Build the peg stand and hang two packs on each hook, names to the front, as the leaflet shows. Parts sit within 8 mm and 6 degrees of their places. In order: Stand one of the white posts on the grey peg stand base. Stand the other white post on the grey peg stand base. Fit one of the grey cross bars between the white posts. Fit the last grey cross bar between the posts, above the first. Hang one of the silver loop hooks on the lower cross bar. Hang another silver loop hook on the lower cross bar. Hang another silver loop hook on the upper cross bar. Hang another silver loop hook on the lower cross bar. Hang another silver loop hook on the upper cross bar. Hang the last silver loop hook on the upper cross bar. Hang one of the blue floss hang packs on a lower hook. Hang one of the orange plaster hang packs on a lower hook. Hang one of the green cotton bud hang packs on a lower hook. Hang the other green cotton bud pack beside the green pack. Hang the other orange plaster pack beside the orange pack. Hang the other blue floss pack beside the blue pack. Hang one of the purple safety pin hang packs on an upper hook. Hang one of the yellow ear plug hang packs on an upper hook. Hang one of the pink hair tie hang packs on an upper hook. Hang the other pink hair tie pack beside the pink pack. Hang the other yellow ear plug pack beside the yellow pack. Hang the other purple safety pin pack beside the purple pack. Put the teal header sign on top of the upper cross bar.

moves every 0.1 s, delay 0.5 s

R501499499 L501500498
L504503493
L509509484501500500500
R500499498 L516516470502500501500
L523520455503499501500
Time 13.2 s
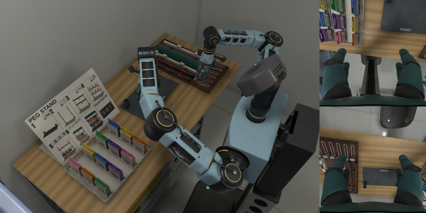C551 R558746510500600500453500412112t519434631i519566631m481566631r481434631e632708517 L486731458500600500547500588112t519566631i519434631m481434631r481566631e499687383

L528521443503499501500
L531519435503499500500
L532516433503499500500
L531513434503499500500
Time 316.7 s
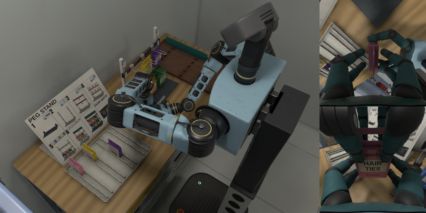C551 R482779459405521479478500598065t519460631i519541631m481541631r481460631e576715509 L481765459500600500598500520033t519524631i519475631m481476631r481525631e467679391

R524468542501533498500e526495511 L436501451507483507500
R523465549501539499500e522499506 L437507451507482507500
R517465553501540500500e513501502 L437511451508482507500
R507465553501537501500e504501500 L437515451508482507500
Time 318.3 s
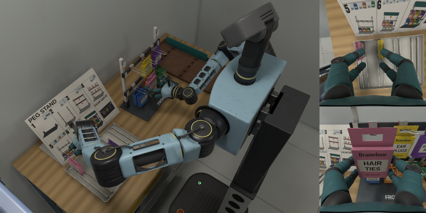C551 R489755494418522552554500584065t519460631i519541631m481541631r481460631e584712514 L408768406470593523563502577033t519524631i519475631m481476631r481525631e464679340

hold
hold
L502499501
hold
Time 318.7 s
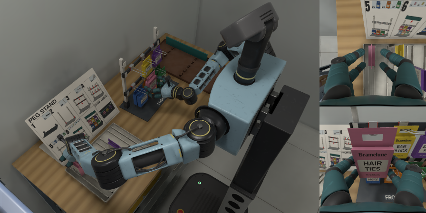C551 R489755494418522552554500584065t519460631i519541631m481541631r481460631e584712513 L401774401466591525559500581033t519524631i519475631m481476631r481525631e464681341

R502499501
hold
hold
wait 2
R495500505 L499508501500499500500
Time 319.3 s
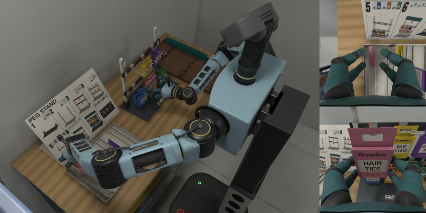C551 R489755494418522552554500584065t519460631i519541631m481541631r481460631e584712513 L401774401466591525559500581033t519524631i519475631m481476631r481525631e464681341

R490500509 L497516501
R485500511 L497524501
R484501511500500499500 L498526501
R483502512 L500527500
R481503512e487497498 L501526500500500501500
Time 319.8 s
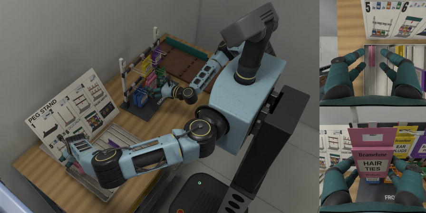C551 R489755494418522552554500584065t519460631i519541631m481541631r481460631e585712514 L401774401466591525559500581033t519524631i519475631m481476631r481525631e464681341

R478503514e485497497 L501525500
R474502516e483497496 L501522500
R473502517e483497496 L501515500
R475502516
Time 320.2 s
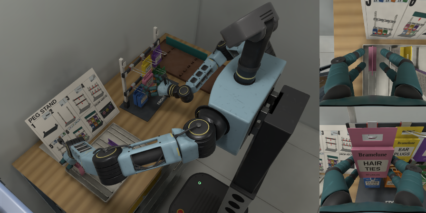C551 R484756498418522552554500584065t519460631i519541631m481541631r481460631e583711513 L400782402466591525558500581033t519524631i519475631m481476631r481525631e463685345

R483501511
hold
hold
hold
